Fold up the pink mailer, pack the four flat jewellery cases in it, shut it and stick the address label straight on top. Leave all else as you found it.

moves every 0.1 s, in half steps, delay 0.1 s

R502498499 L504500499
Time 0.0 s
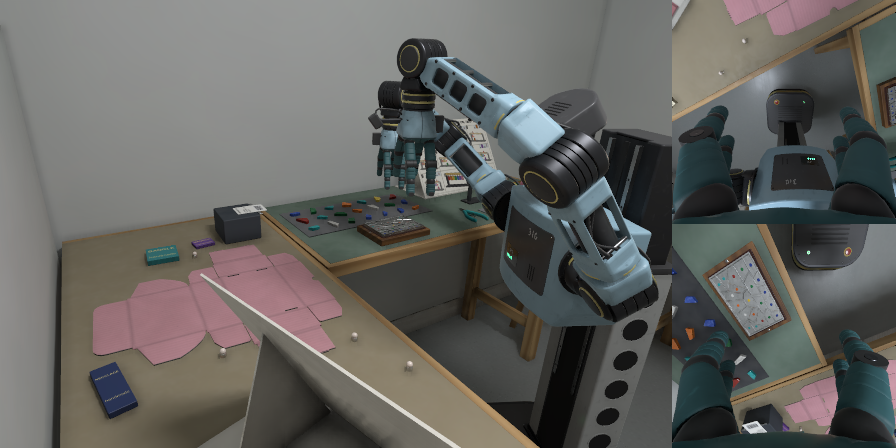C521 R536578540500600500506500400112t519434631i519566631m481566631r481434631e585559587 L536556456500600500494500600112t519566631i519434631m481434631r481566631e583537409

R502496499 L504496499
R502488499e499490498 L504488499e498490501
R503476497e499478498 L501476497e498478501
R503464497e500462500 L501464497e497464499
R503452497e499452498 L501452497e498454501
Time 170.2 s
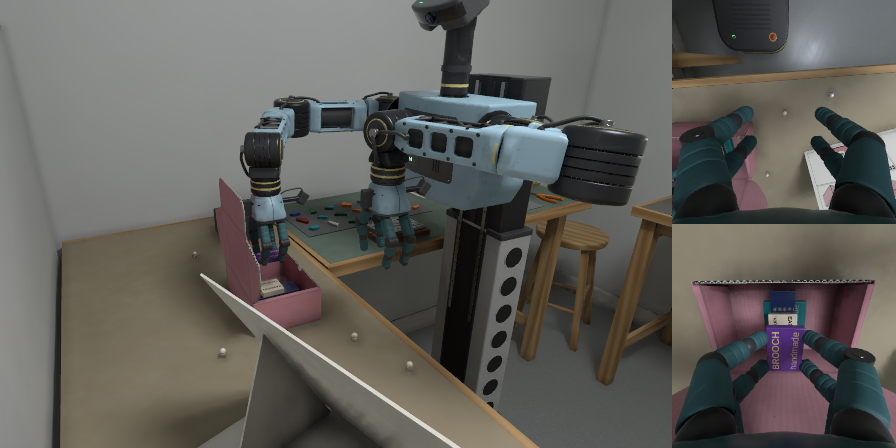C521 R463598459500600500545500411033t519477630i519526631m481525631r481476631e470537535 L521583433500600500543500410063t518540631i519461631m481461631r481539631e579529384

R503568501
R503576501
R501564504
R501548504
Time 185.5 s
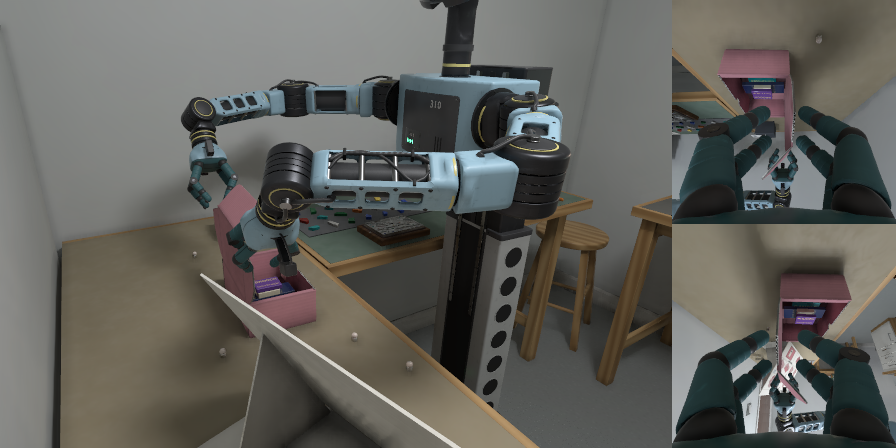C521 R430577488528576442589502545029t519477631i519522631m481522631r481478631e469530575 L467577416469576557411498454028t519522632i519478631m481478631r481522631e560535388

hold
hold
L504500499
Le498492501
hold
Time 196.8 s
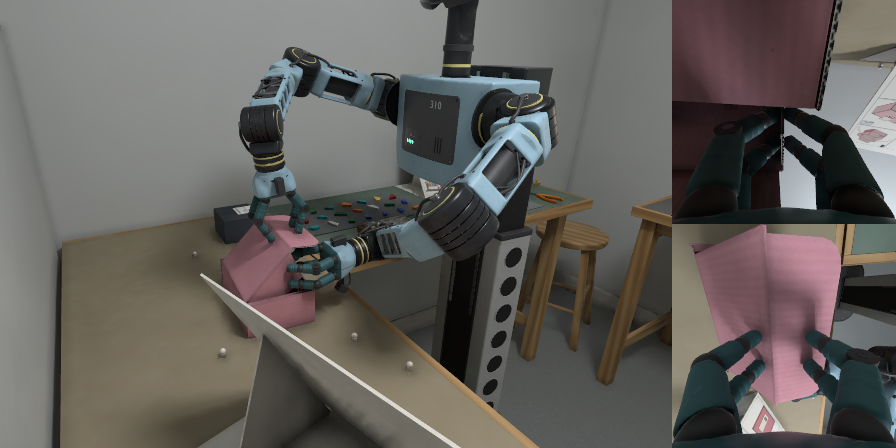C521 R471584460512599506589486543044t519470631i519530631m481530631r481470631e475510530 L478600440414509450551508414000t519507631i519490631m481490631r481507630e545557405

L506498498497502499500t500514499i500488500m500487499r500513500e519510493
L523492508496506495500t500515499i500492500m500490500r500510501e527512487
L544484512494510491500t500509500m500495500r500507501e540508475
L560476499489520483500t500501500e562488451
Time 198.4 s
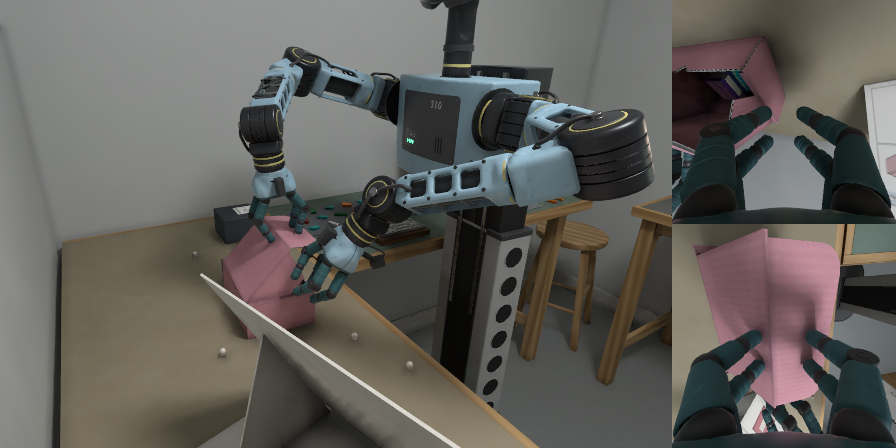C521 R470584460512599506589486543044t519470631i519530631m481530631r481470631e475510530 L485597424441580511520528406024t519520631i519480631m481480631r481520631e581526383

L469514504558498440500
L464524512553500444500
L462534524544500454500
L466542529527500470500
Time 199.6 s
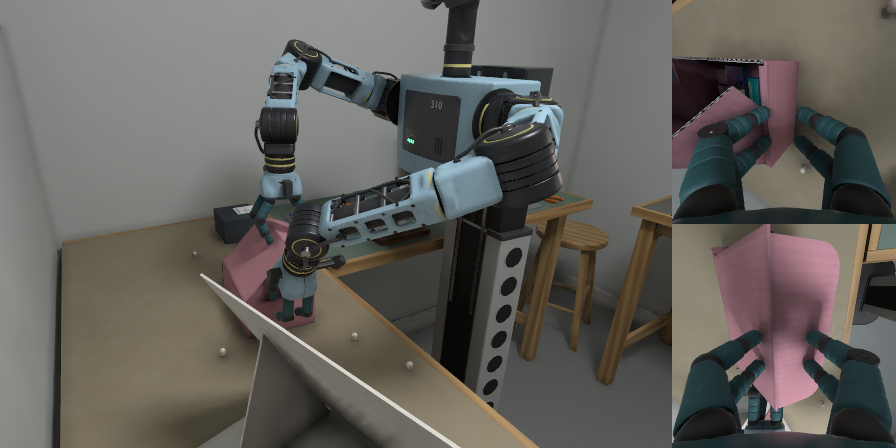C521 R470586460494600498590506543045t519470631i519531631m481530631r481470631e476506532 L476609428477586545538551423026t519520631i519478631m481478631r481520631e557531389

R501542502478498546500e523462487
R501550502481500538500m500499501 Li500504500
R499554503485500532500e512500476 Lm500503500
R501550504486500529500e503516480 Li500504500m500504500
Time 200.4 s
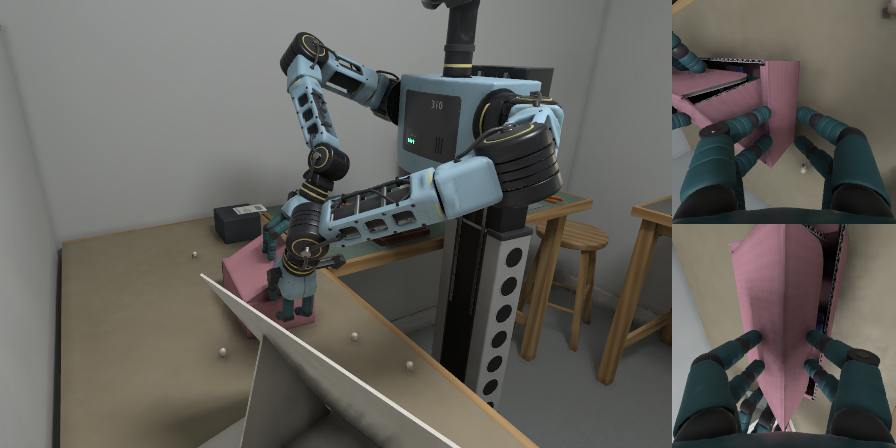C521 R471600460454586477577551538045t519469631i519531631m481531632r481469631e479502529 L476609429476586546538551423025t519520631i519479631m481479631r481520631e557532390

Ri500498500e502510488
Rt499501500 L501510504497500497500m500504499
Li500505500m500504499
Rm500498499r500502500 Li500506500
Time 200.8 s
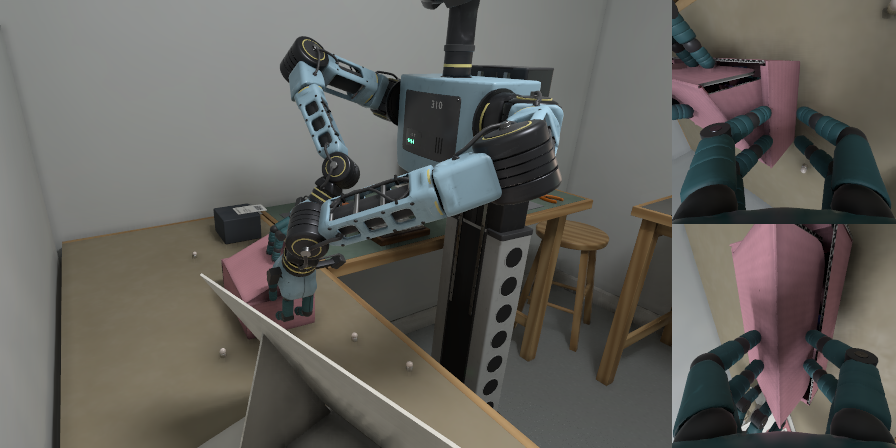C521 R472601461447581474573559536045t519469631i519530632m481530632r481469631e479505526 L476609429477586546538551423025t519520631i519479632m481479632r481520631e557531390

Rt500502500 Li500505499m500504499
R499500503501500493500
R501498504508500482500r500503500 L501512502i500505499
R504494505514502471500t500502500i500498499 L500512500497502499500
R504494505518502465500 L498510501
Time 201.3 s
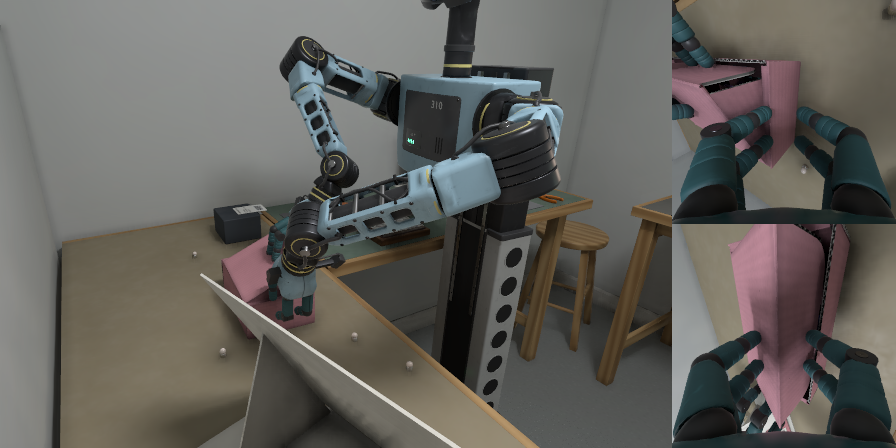C521 R472601461450583475575556536045t518469631i519531632m481530631r481469631e479504527 L475609429477586546538551423025t519520631i519480631m481480631r481520631e557531390

R504496505518502460500i500497499
R507498506518502460500t500504499i500499500m500501500r500504499 L496510501497502497500i500506499
R506502504518502460500i500501500r500505499 L508492488495502498500
R506504504517500461500 L528456463490500496500
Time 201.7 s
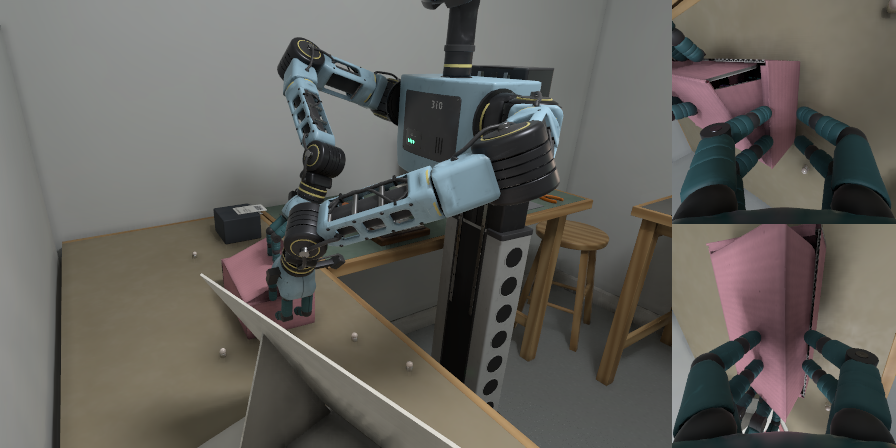C521 R473600462468594485585535540044t518469631i519529631m481529631r481468631e476506531 L475609429478586546537551423025t519520631i519479631m481480631r481520631e556531390

R506506504520500458500 L556424447477500490500
R509508505521500451500t501502500e486552497 L582400447455500479500i500499500m500499500
R512514508523500450500 L601398457439502471500i500496500m500497500
R512520508519500456500 L605400460427500465500e525398509
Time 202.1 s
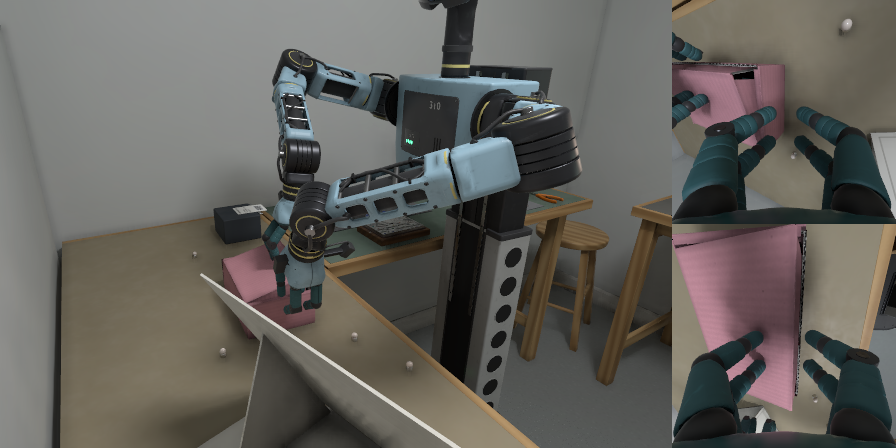C521 R474601462488599495590513542042t518471631i519530631m481530631r481471631e474512533 L480602423481590540538544419020t519520631i519484631m481483631r481520631e563524387

R507522508513500469500r500502500 L585418466436500470500e512422513
R504520505t500500501 L553448476457498479500e501450513
Rr500498500
R501508502t500499500
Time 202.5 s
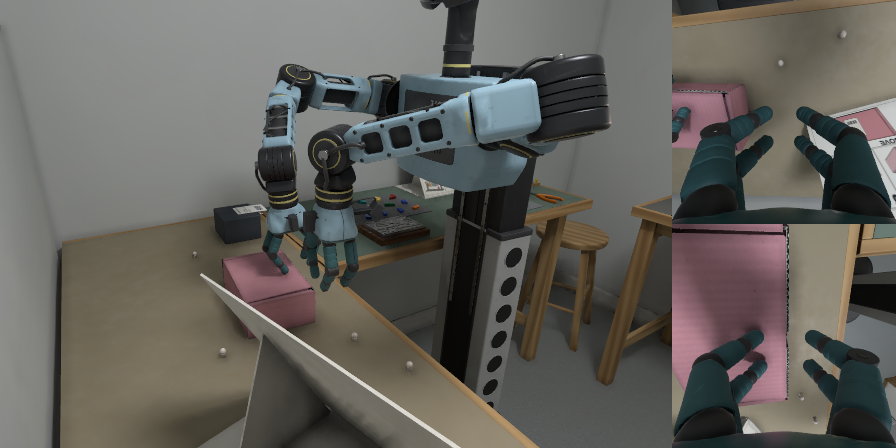C521 R476604463512599506590486542042t519472631i519530631m481530631r481473631e473520530 L497586415497600503543504410024t519520631i519481631m481480631r481520631e568510388

hold
R501502502
Rt499498500
hold
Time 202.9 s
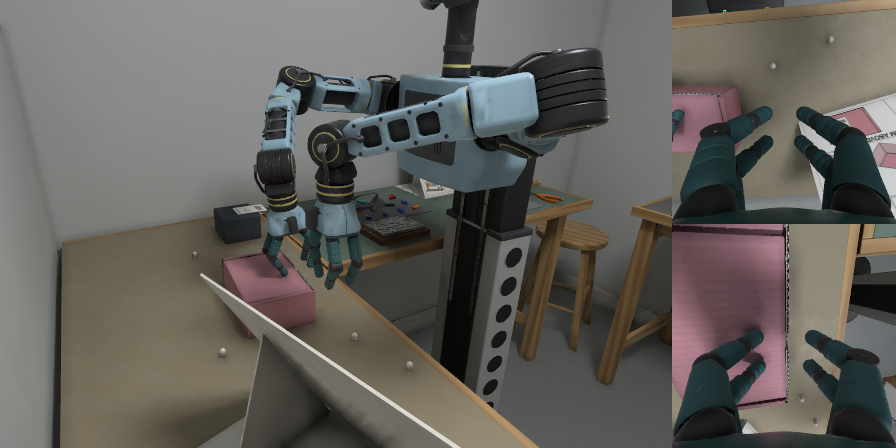C521 R476605463513599506590486542042t519472631i519530631m481530631r481471631e473520530 L498585414500600500543500410024t519520631i519480631m481480631r481520631e567509389

hold
Rr500499500
Rt500498501r500499501 L501500504
Rr500498501
hold
Rt500498500
Rt500498500
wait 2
R496454512500508500500t500494500i500504500m500504500r500494500
R491414525501522502500t500493500r500493500e495448535
R483406548501544504500t500496500r500496500e492432559
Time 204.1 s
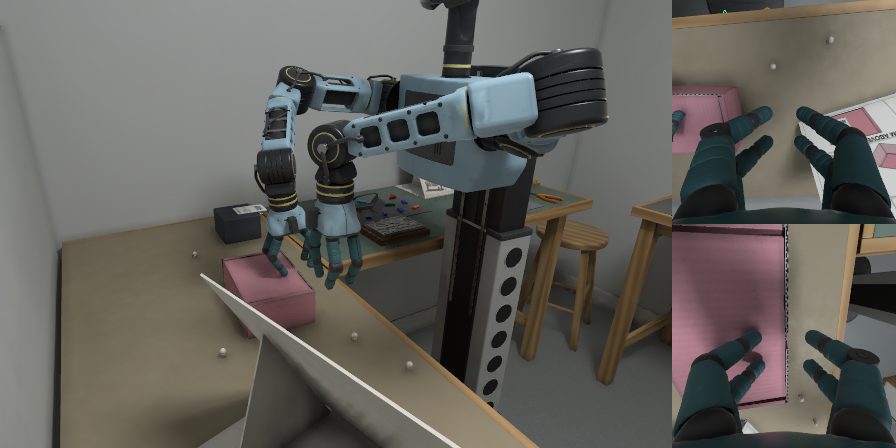C521 R476604463513599506590486541046t518468631i519530631m481531631r481469631e473520531 L498586414500600500543500410024t519520631i519480631m481480631r481520631e567509389

R475434571502564506500t500501500r500499500 L502498506
R469464584502578506500r500501500
R464478588505584507500
R462484589505586507500e498466581
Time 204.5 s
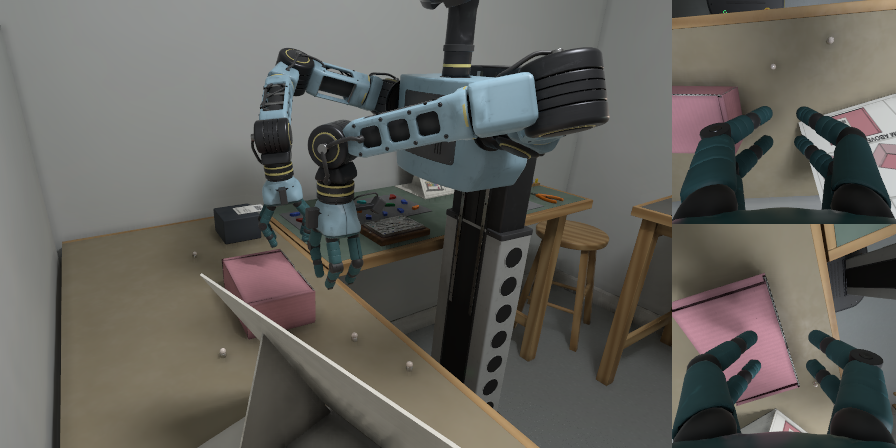C521 R472592472511599502599489512052t518465631i519533631m481534631r481465631e471509543 L498585415500600500543500410024t519520631i519480631m481480631r481520631e567509389

R463484590505586507500e504464580
R465484590503586507500e505476582
R465484590503586507500e504494589
R465486590503586507500e503514592
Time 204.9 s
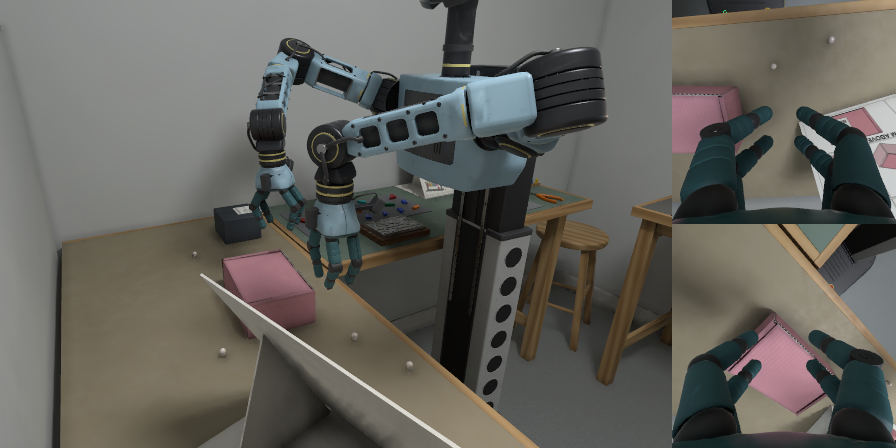C521 R466589486507600499593493463051t518466631i519533631m481534631r481466631e471504557 L498586415500600500543500410024t519520631i519480631m481480631r481520631e567509389

R465486590505586507500e506516588
R464486588505586507500e509524587
R466486583505580507500
R476490559504558505500
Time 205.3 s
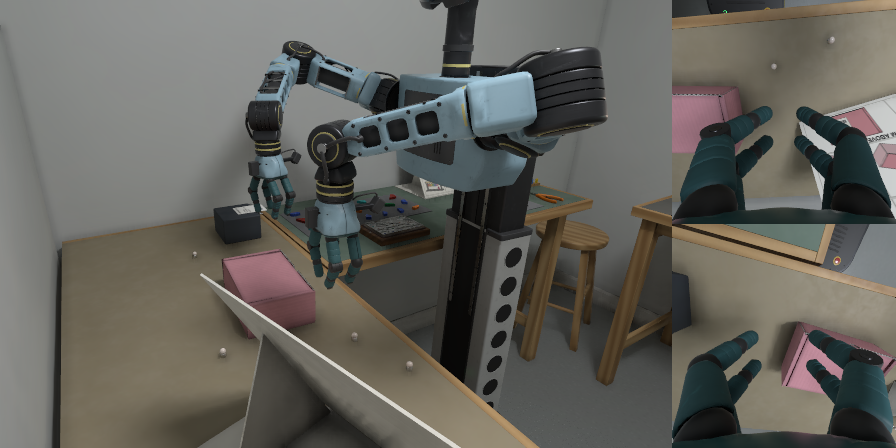C521 R459587501503600498564497423051t518466631i519533631m481534631r481466631e472506573 L498585415500600500543500410024t519520631i519480631m481480631r481520631e567509389

R487494533
hold
hold
hold
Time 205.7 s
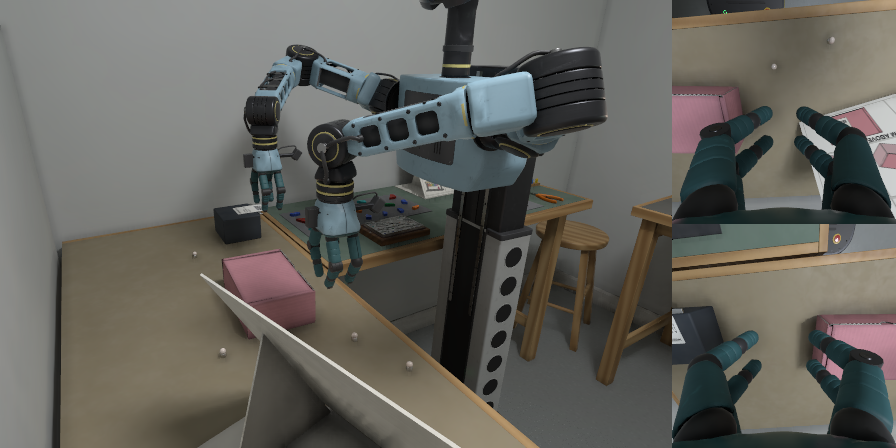C521 R456586508500600499543499410051t518466631i519533631m481534631r481466631e473507580 L498585415500600500543500410024t519520631i519480631m481480631r481520631e567509389

hold
B500500496
B499499485
B498498469
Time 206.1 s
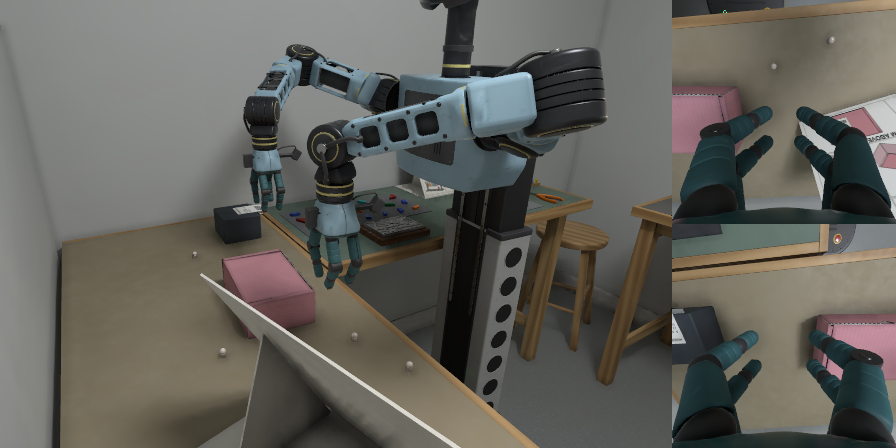C521 R456586509500600500542500409051t518466631i519533631m481534631r481466631e474507580 L498586415500600500543500410024t519520631i519480631m481480631r481520631e567509389

B497497452
B496497440
B495497431
B495496428
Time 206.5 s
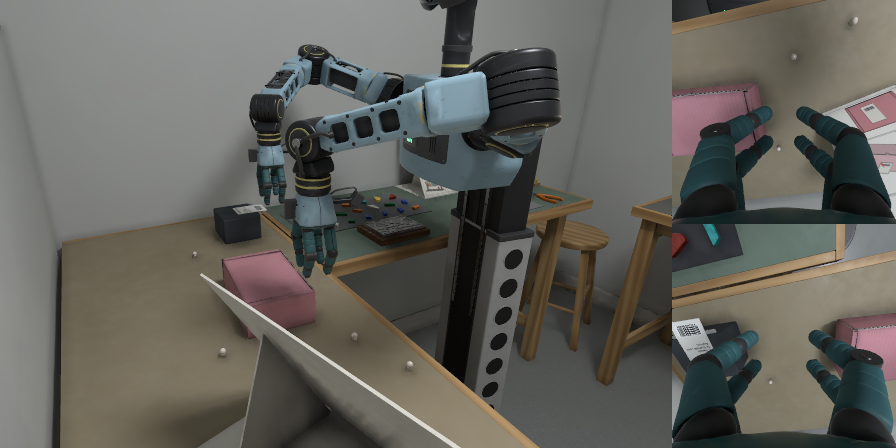C521 R457586525500600500531500405051t518466631i519533631m481534631r481466631e483507593 L487586427500600500532500405024t519520631i519480631m481480631r481520631e552509392

B495496428
B496496434
B496497443
B497498457
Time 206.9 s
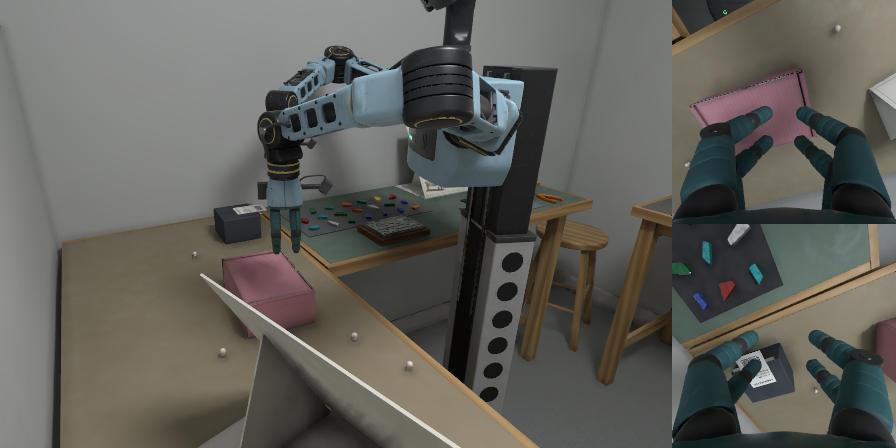C521 R463586551500600500511500401051t518466631i519533631m481534631r481466631e503507613 L473585449500600500512500401024t519520631i519480631m481480631r481520631e530509402

B498499473
hold
hold
hold
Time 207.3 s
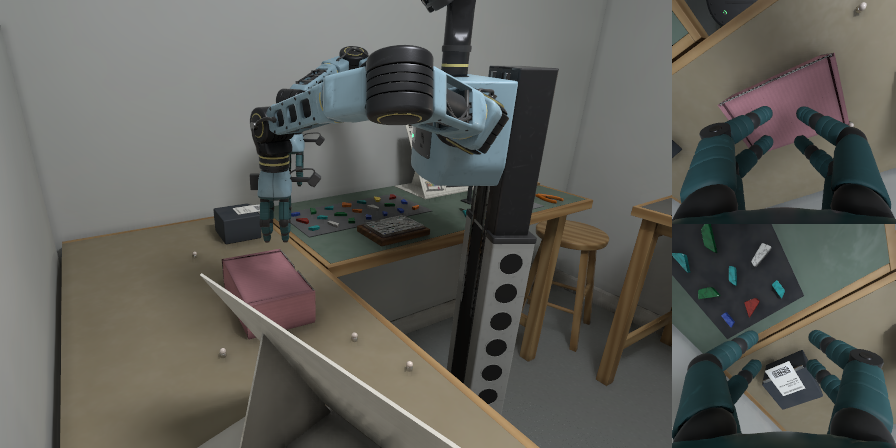C521 R468586562500600500503500400051t518466631i519533631m481534631r481466631e512507620 L468585459500600499503499400024t519520631i519480631m481480631r481520631e521509407

hold
hold
R500502500506476510500t500503500i500498501m500498501r500502500
R495504498513454523500t500512500i500489501m500488501r500512500
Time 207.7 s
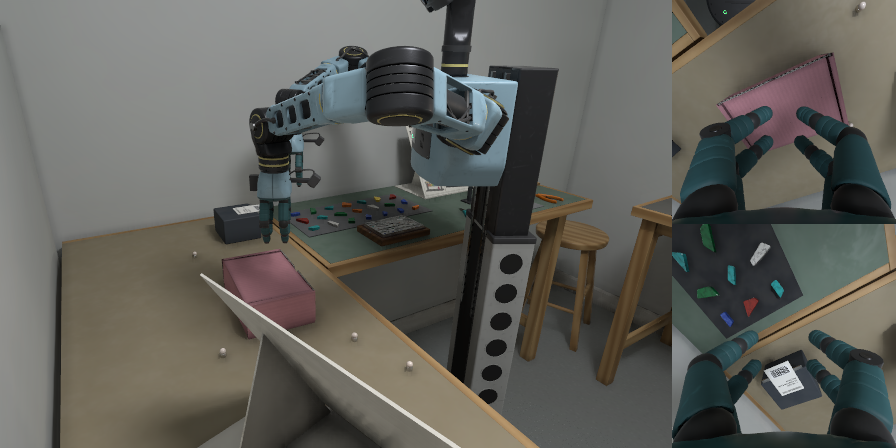C521 R467586561500600500503500400051t518466631i519533631m481534631r481466631e512507619 L468586459500600500503500400024t519520631i519480631m481480631r481520631e521509407

R492506497519434531500t500507498i500489498m500489498r500512498e499508503
R490506496520430533500t500504500i500496500m500496500r500504500
R490506497521428535500t500502499i500497499m500497499r500503499
R490506497519428536500t500513497i500482495m500482495r500518495
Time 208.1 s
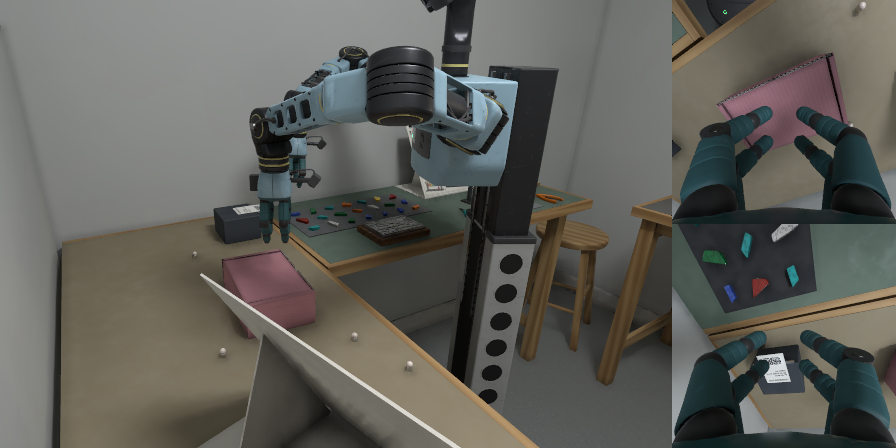C521 R466587561485599506532511406034t518474630i519524630m481524630r481475631e512508620 L468586459500600500503500400024t519520631i519480631m481480631r481520631e521509407

R493506499519428536500t500503500i500497500m500497500r500503500e513520521
R492506497518428534500t500507499i500488497m500488497r500512497
R491508499520430533500t500496502i500507502m500507502r500494502e519534531
R491508499521430535500i500506502m500506502e525536535
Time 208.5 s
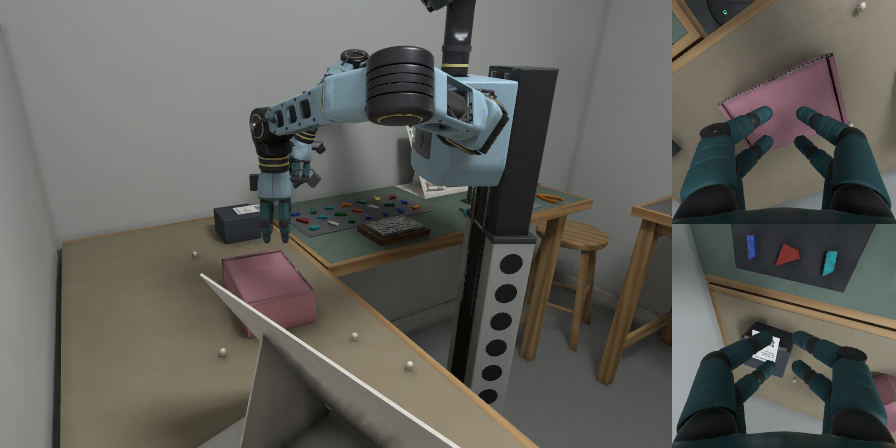C521 R463588560463593506564530429019t518481630i519516629m481516629r481484629e514510623 L468585459500600500503500400024t519520631i519480631m481480631r481520631e521509407

R491508499521430535500e528548538
R491506499519428536500e538552541
R489506500519428536500e545556542
R490508502519428536500e551548540
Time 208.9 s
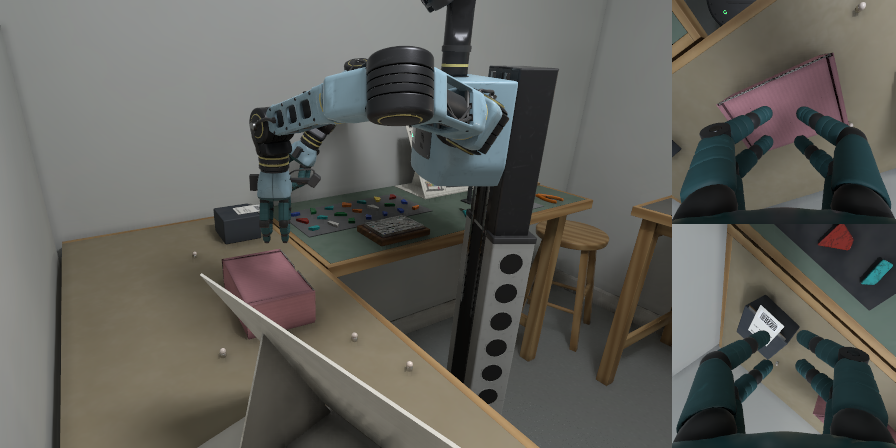C521 R461589560445583497578550464027t518478631i519521631m481521631r481479631e518517629 L468585459500600500503500400024t519520631i519480631m481480631r481520631e521509407

R490508502519428536500e557548540
R490508502521428535500e554542532
R490510502521430535500e553534530
R488508503518434534500e547526524
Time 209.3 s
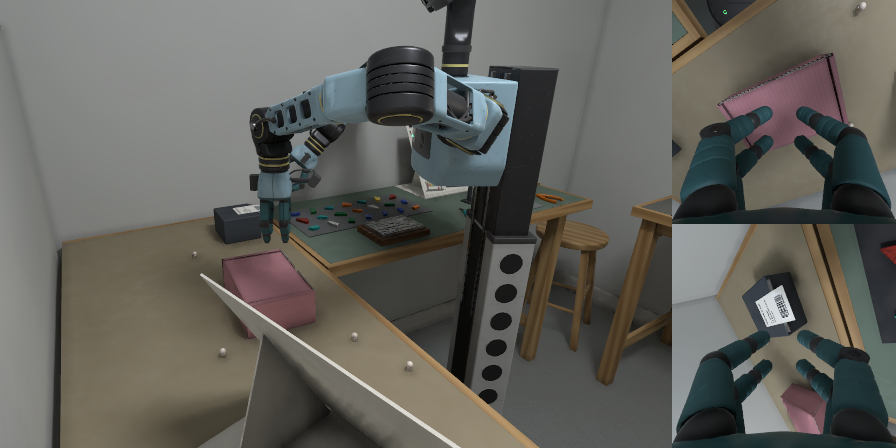C521 R458590559434572479574568503027t518478631i519522631m481522631r481479631e527525635 L468586459500600500503500400024t519520631i519480631m481480631r481520631e521509407

R492506501512452523500e533518517
R496502501505474513500
hold
hold
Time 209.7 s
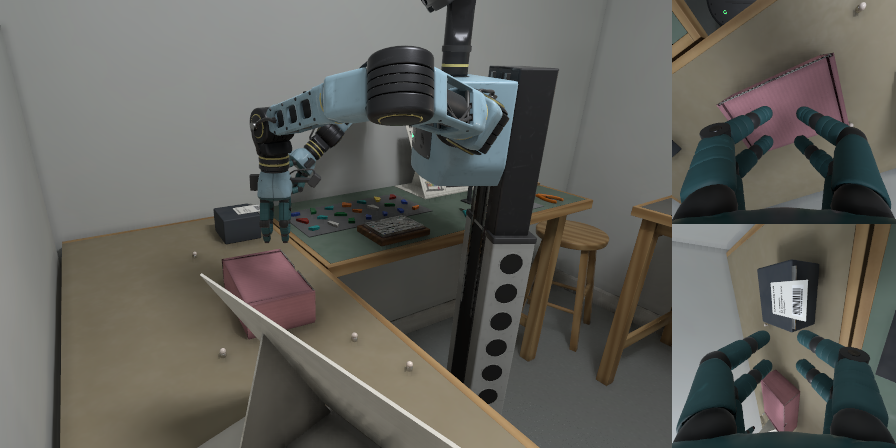C521 R457591559432565465558576530027t518478631i519522631m481522631r481478631e533528638 L468586459500600500503500400024t519520631i519480631m481480631r481520631e521509407

R502498499500500500500
hold
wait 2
R489528520490500517500
R477558539481500533500
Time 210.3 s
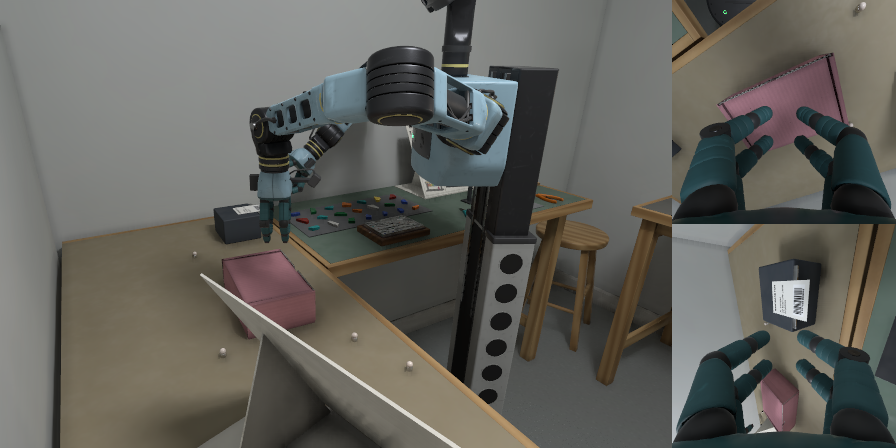C521 R457591559432564464557576530027t518478631i519522631m481522631r481478631e534528639 L468586459500600500503500400024t519520631i519480631m481480631r481520631e521509407

R470584553477500544500
R473588550479498543500e516574498
R474570526486496529500e500568489
R471550503492496516500
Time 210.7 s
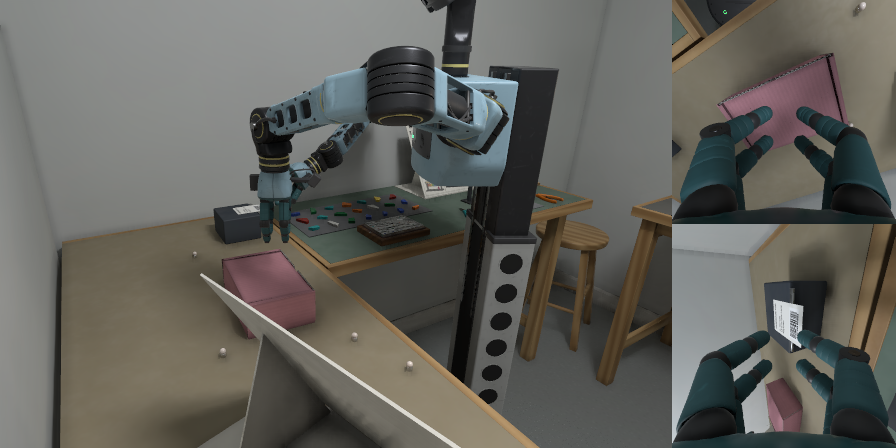C521 R451599565422548459542588522028t518478631i519522631m481522631r481478631e537537639 L468585459500600500503500400024t519520631i519480631m481480631r481520631e521509407

R466530486
R465522482
R475514486
hold
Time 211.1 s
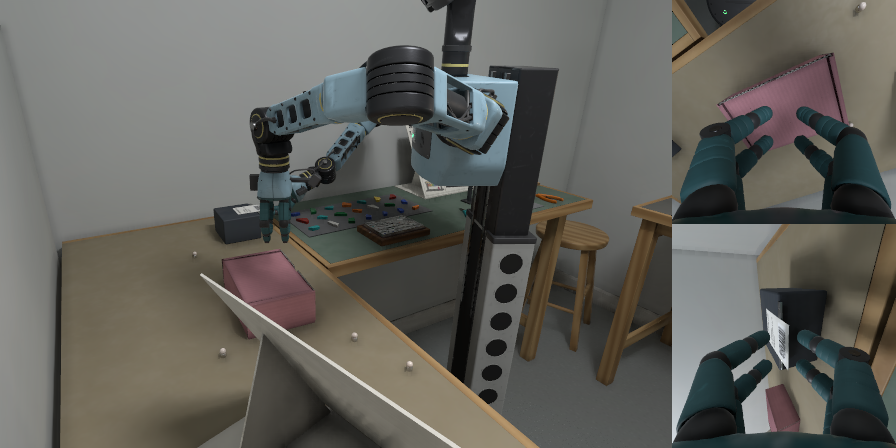C521 R446608566419538455533593518028t518478631i519522631m481522631r481478631e534545636 L468585459500600500503500400024t519520631i519480631m481480631r481520631e521509407

hold
R502498499
hold
hold
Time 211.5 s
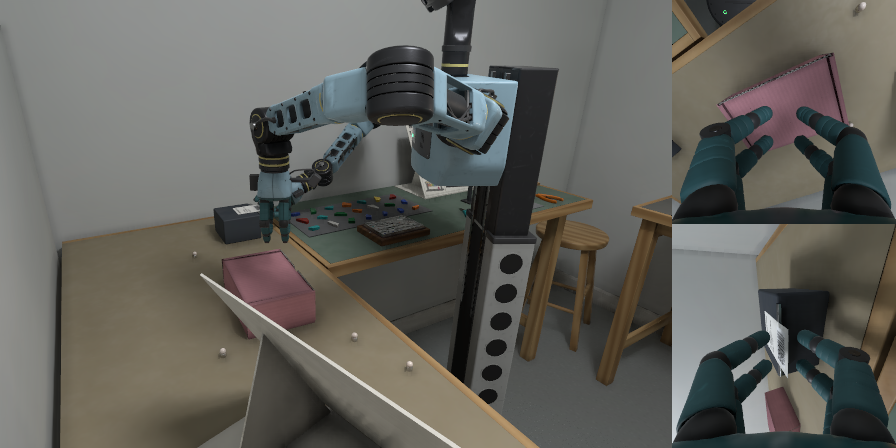C521 R443609565419538456533593518028t518478631i519522631m481522631r481478631e532546635 L468585459500600500503500400024t519520631i519480631m481480631r481520631e521509407

Rt500505500i500495500m500495500r500504500
hold
Rt500505500i500495500m500495500r500504500
Rt500505500i500495500m500495500r500504500
Rt500505500i500495500m500495500r500504500
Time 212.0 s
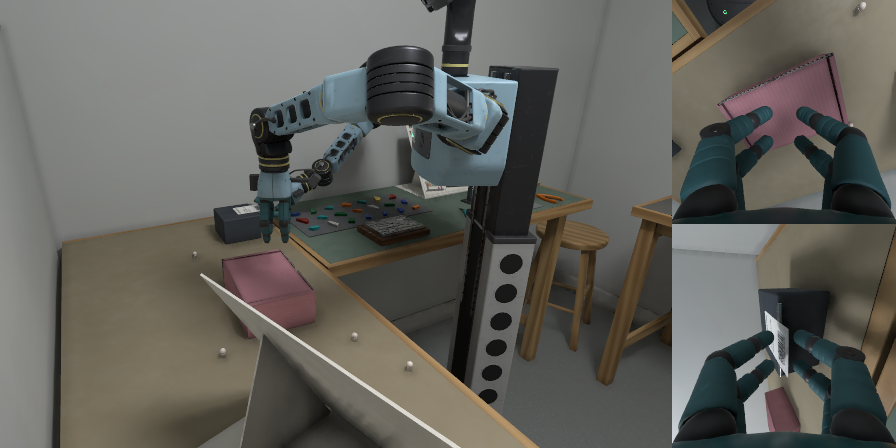C521 R443609565419538456533593518018t518483631i519517631m481517631r481482631e532546635 L468586459500600500503500400024t519520631i519480631m481480631r481520631e521509407

Rt500505500i500495500m500495500r500504500
Rt500505500i500495500m500495500r500504500
Rt500505500i500495500m500495500r500504500
Rt500505500i500495500m500495500r500504500
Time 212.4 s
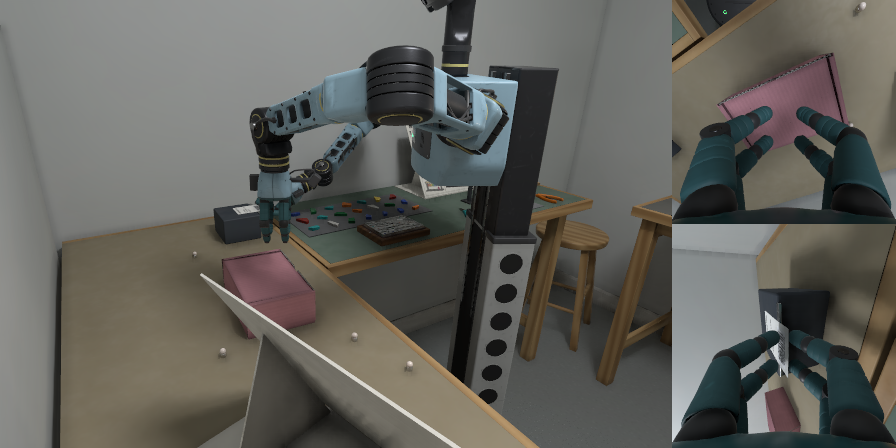C521 R443609565419538456533593518007t518489631i519512631m481512631r481486631e532546635 L468586459500600500503500400024t519520631i519480631m481480631r481520631e521509407

Rt500505500i500495500m500495500r500504500
Rt500502500i500495500m500495500r500504500
Rt500500499i500500499r500504501
Rt500503499i500497499m500498499r500501500
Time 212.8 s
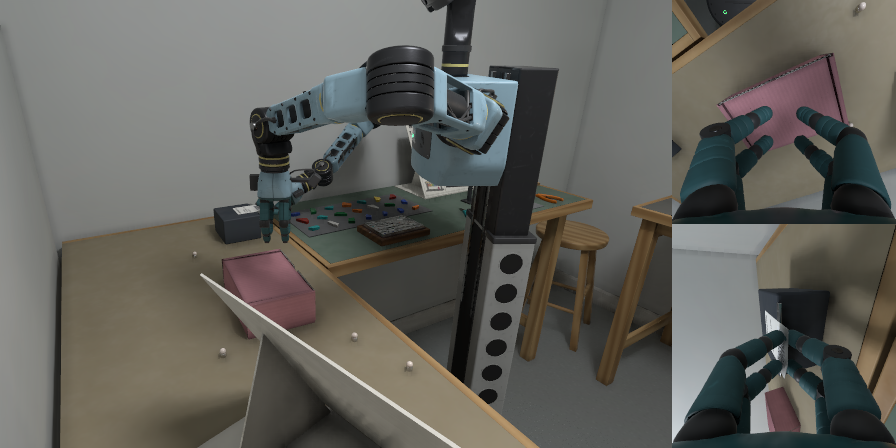C521 R443609565419538456533593518000t518493632i519508632m481507631r481490631e532546635 L468585459500600500503500400024t519520631i519480631m481480631r481520631e521509407

Rt500508497i500490496m500492496r500507497
Rt500512494i500483492m500485491r500514492
Rt500514493i500480489m500481489r500518490
Ri500481490
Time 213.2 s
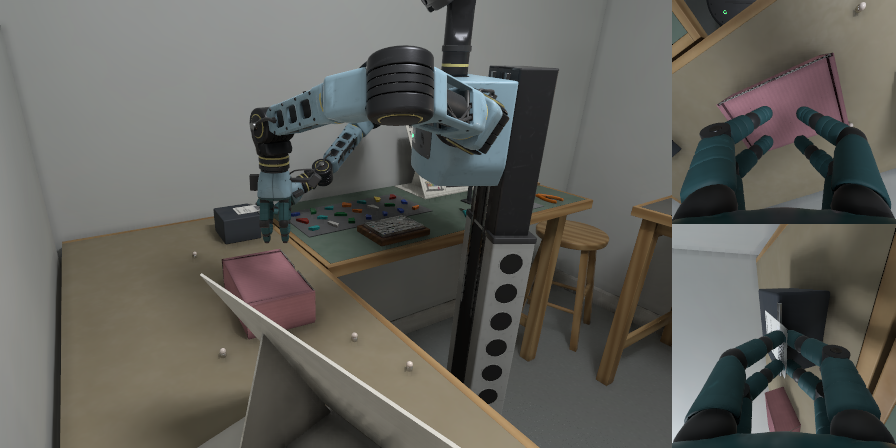C521 R443609565419537456533593518000t518494631i519506631m481505631r481492631e532546635 L468586459500600500503500400024t519520631i519480631m481480631r481520631e521509407

Ri500482490r500516491
hold
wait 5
R502496499501500497500
R502492499502502495500
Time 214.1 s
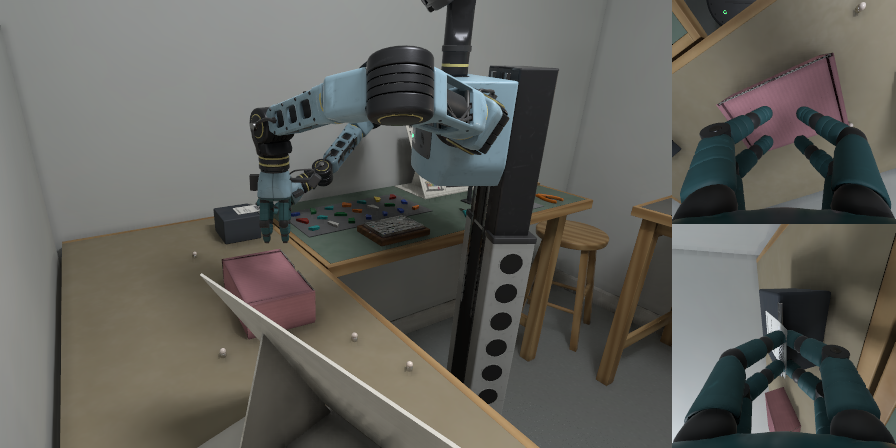C521 R443609565418537456533593518000t518494631i519506631m481505630r481493630e532546635 L468586459500600500503500400024t519520631i519480631m481480631r481520631e521509407

R502484499504502494500
R504478499502500495500
R507472501
R512470504
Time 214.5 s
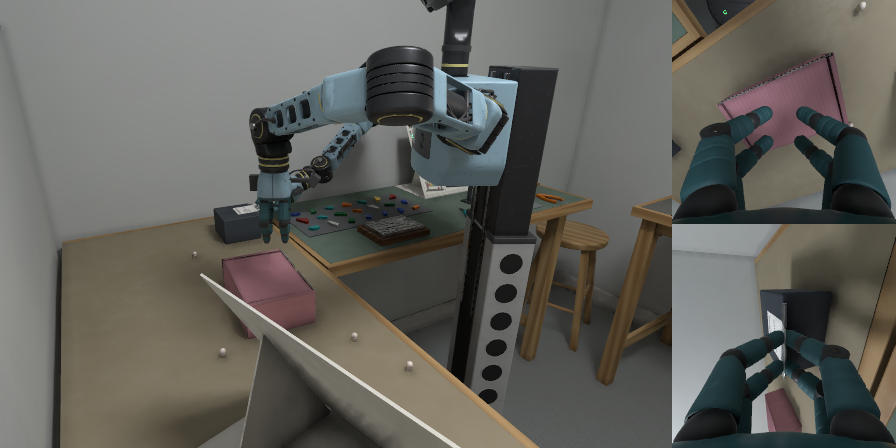C521 R443608564419540457535592519000t518494631i519506631m481505630r481493630e531544636 L468586459500600500503500400024t519520631i519480631m481480631r481520631e521509407

R515468505
R513468506
R509456505504500494500
R503434503510502483500
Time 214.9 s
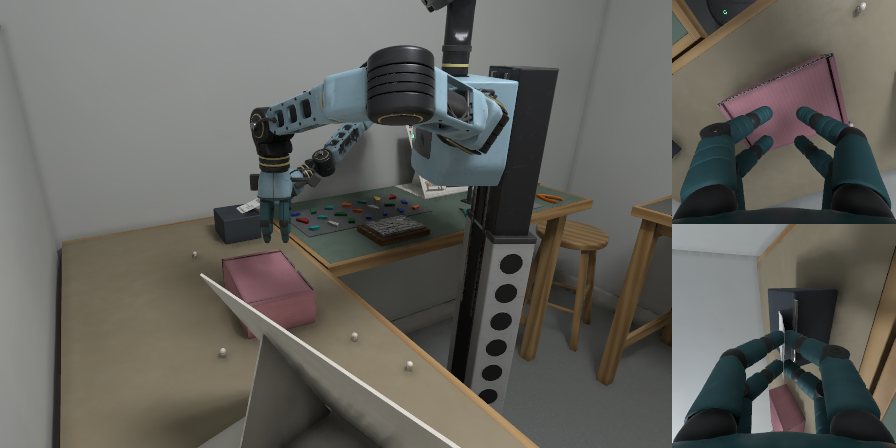C521 R445602565420541457536591519000t518494631i519506631m481504630r481493630e534541638 L468585459500600500503500400024t519520631i519480631m481480631r481520631e521509407

R500412500515502472500
R499400498518500465500
R504416494515498468500
R505446496
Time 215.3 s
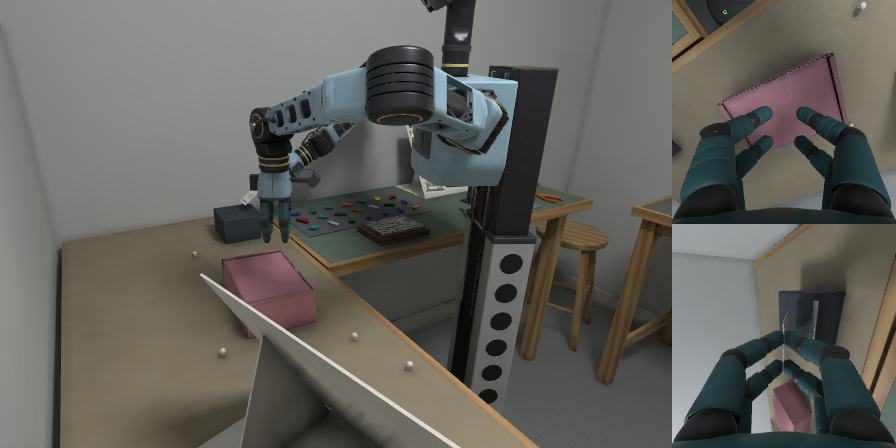C521 R445590566425553461547585525000t518495631i519506631m481504630r481493630e535531639 L468586459500600500503500400024t519520631i519480631m481480631r481520631e521509407

R505476496504498490500m500484491
hold
hold
hold
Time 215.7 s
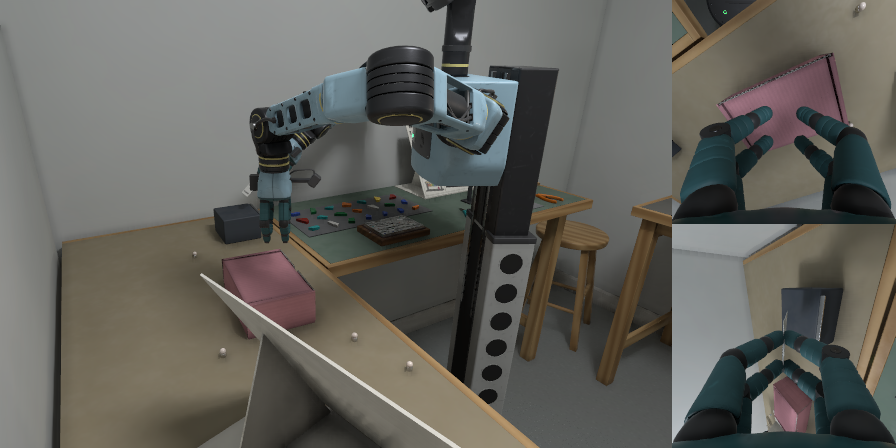C521 R445583566430561463554579529000t518495631i519506631m481504630r481493630e534526639 L468586459500600500503500400024t519520631i519480631m481480631r481520631e521509407

R509502447 L502500473506526498500t500496500i500504500m500504500r500495500
R516502394 L502502445510552494500
R524502350502502499500 L499504423516572491500t500496500i500504500r500495500
R524500335e376496417 L498506415517578489500t500496500i500504500m500504500r500495500
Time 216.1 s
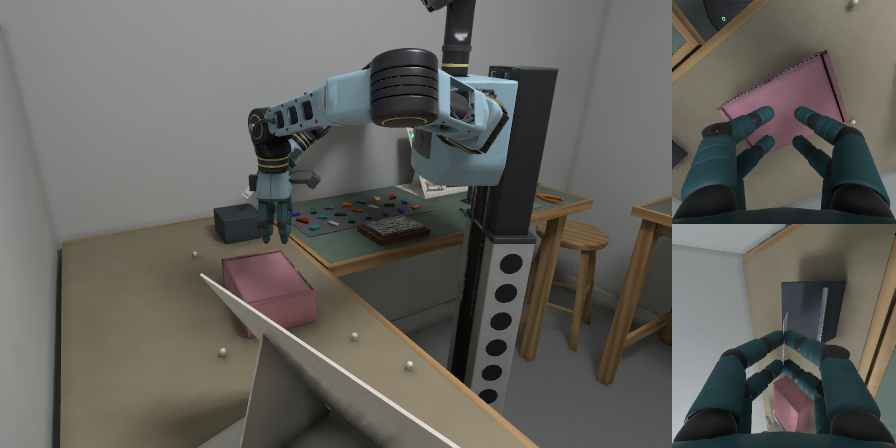C521 R446584562431562463555579529000t518495631i519506631m481504630r481493630e529526637 L468585457500600501497501400020t519518631i519482631m481482631r481518631e523511405

R526500334e375496399 L499506416515578490500i500504500m500504500r500495500
R525502337500502500500 L500506420515578490500t500496500i500504500m500504500r500495500
R526502341 L501504422516580491500t500496500i500504500m500504500r500495500
R526504341499502498500 L501504422516580491500t500496500i500504500m500504500r500495500
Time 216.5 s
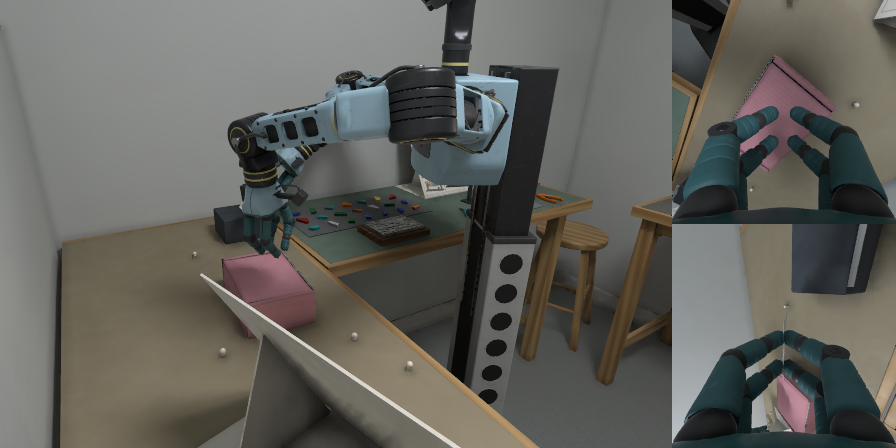C521 R449584535431563465555578529000t518495631i519506631m481504630r481493630e509525621 L468586443509599509455512412011t519514631i519487631m481486631r481512631e528515400

R525502339 L500502420516580491500t500496500i500504500m500504500r500495500
R527502338499502498500 L500504425514576492500t500496500i500504500m500504500r500496500
R527502338 L502502447510554494500t500496501i500504501m500504501r500497500
R526502341500502500500e470514340 Lt500496501i500504501m500504501
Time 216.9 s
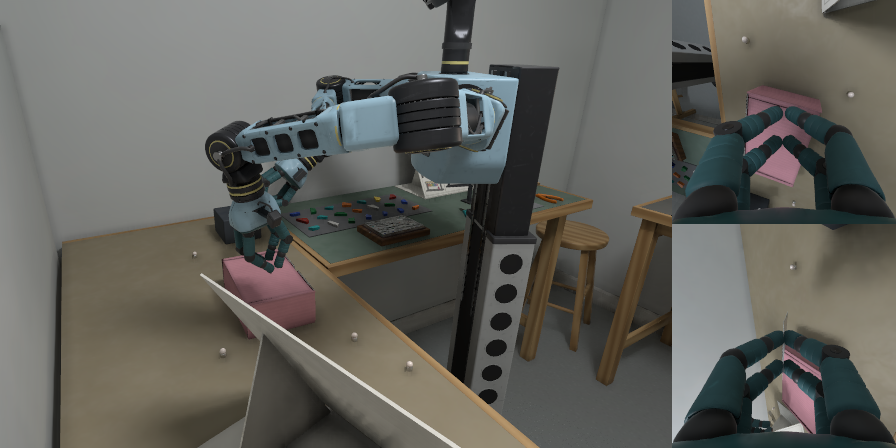C521 R454585505431563466557577528000t518495631i519506631m481504630r481493630e495529597 L468587428520597512419524447000t519508631i519492631m481491631r481506631e529518399

R527500342 Lt500498499i500504498m500504498r500495498e494496507
R525500343500502500500 Lt500488494i500518491m500518491r500482491
R525498343 Lt500493496i500510495m500510495r500490495
R524500350 Lt500496499i500506498m500506498r500494498
